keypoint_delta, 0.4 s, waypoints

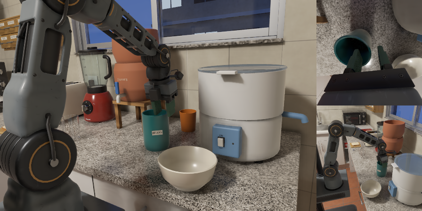R 10 197 748, 10 98 16, 84 0 -54, 42. Camera 340, -1 23 97, 100 5 0

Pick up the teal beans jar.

R505543506499499501499499501
